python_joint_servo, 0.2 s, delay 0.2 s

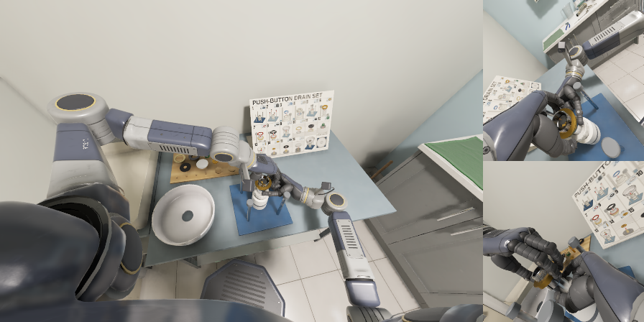R joints 67 16 -79 85 99 -67 -3, 406 4 138, -42 90 -14, 91 42 0, 14, tips 14 27 124, 16 66 125, 7 45 63, -10 43 56, -22 42 51. L joints 37 92 -101 114 73 -44 24, 400 12 180, 0 1 -100, -50 87 1, 57, tips 15 -10 124, 24 -83 125, 6 -82 125, -10 -40 65, -22 -40 58. Torso joints 629. Base. Head 13 52. Camera 106 17 664, 60 14 -79, 23 -97 0
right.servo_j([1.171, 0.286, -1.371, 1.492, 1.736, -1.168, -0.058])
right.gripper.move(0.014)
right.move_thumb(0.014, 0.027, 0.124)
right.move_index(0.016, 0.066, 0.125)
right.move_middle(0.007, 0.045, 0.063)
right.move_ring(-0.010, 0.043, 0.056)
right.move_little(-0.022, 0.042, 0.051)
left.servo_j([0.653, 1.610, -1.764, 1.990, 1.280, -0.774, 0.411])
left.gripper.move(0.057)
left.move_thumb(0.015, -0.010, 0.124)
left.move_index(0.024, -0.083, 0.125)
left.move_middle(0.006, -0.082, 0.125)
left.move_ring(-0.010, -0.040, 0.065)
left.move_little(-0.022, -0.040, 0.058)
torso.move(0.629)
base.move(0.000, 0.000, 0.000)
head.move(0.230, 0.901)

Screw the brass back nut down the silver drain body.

right.servo_j([1.170, 0.285, -1.370, 1.488, 1.739, -1.167, -0.064])
right.gripper.move(0.000)
right.move_thumb(0.018, 0.064, 0.107)
right.move_index(0.021, 0.030, 0.108)
right.move_ring(-0.011, 0.042, 0.056)
right.move_little(-0.021, 0.041, 0.052)
left.servo_j([0.483, 1.355, -1.628, 2.092, 0.745, -1.416, 1.250])
left.move_thumb(0.015, -0.011, 0.124)
left.move_index(0.024, -0.082, 0.125)
left.move_middle(0.006, -0.083, 0.125)
left.move_little(-0.021, -0.039, 0.059)
